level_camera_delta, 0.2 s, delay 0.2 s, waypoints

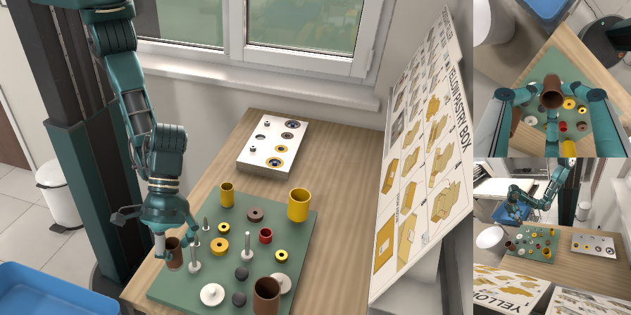R -147 646 518, 0 100 -1, 16 0 99, 34, tips 0 -25 152, 22 13 152, -22 13 152. Base. Camera 810, 0 61 79, 100 1 0

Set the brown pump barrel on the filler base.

R565458540500478501485t500511495i484490492m516490492 B500500500
